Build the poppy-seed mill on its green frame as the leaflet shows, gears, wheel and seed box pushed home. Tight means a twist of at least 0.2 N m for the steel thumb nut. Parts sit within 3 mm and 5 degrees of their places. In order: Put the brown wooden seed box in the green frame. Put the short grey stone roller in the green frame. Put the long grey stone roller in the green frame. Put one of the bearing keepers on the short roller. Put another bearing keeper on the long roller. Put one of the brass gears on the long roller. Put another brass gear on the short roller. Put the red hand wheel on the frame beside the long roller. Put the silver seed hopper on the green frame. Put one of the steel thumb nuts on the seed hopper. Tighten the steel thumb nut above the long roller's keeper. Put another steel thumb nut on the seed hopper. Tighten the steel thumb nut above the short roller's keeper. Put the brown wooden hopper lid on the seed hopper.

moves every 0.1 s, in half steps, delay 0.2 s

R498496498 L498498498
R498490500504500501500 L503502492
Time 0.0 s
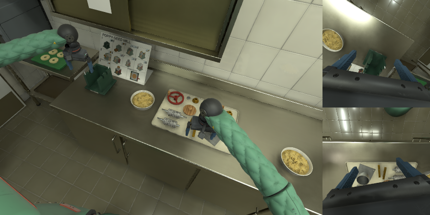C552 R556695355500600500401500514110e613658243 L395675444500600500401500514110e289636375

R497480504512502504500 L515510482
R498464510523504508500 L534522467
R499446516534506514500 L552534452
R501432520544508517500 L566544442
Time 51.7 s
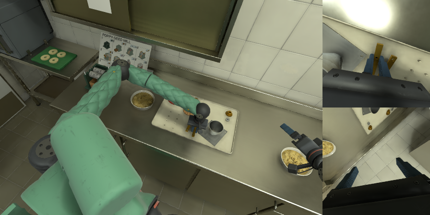C552 R637650335511550586422451538110e624661168 L565748393500600500404500529015e449667439

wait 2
L496490499
L496478499
L489458504
L476444510
L449442526500502498500
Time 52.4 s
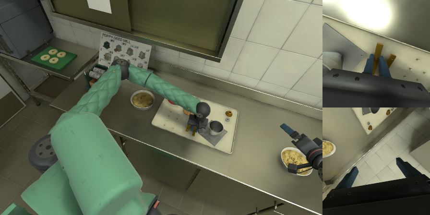C552 R637650335511550586422451538110e624661168 L564744394500600501404500529015e448665440

L424450542
L404462557
Re507498507 L392472564498502502500e392482515
L386474569e385482510
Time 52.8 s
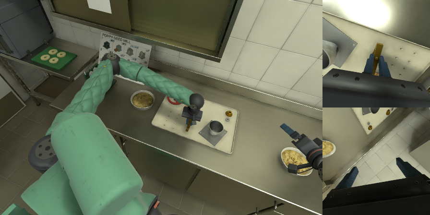C552 R637650335511550586422451538110e624661168 L550734402501600501404501529015e431659444

L384476568e378486505
L382478566500502500500e377490498
L384478568
L386476569502502500500
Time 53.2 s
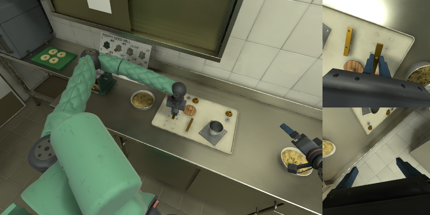C552 R637650335511550586422451538110e624661167 L526730417501600500405501531015e403656445

L384480566502502502500
L386476567500502502500
L386476567e392492468
Re510506512 L381478570500502500500e392492464
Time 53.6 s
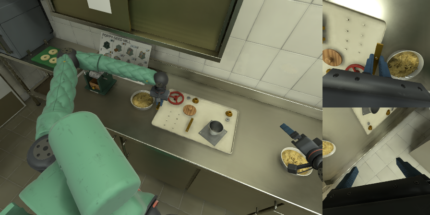C552 R637650335511550586422451538110e623660167 L502725432501600500405501532015e376655441

L384478568e399498459
Re505486507 L386474567500502500500e407496459
L384480566e414508458
Re503484507 L386474569502502500500e416496454
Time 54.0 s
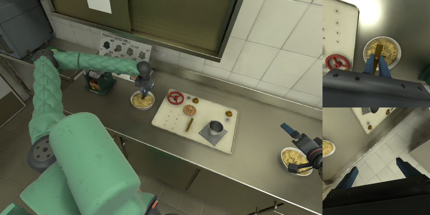C552 R637650335511550586422451538110e624663168 L477722447501600499406501534015e352654431

L384482566
L381478570
L386474569500502500500
L386478567
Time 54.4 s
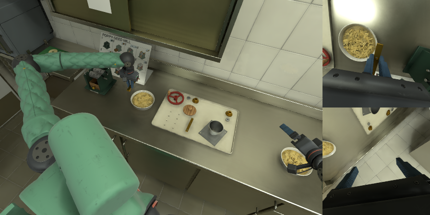C552 R637650335511550586422451538110e624661167 L456718460501600500406501535015e337654423

L384478568500502500500e450502459
Re507500509 L384478568502502500500e457498463
L391480563502502502500e465498468
L402484555
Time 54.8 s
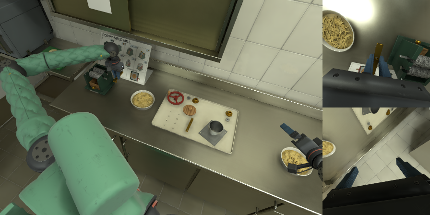C552 R637650335511550586422451538110e624660167 L428713477501600500407501536015e320655410

L419486548500502500500
L442494535
L458498524
L478500511
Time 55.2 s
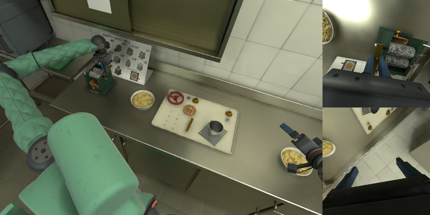C552 R637650335511550586422451538110e624661167 L411711487501600499407501537015e314656405

L491500503
hold
hold
hold
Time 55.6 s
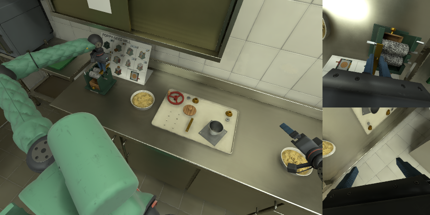C552 R637650335511550586422451538110e624661167 L408712489501600500407501537015e314657404

hold
hold
L503496496
hold
L502496498
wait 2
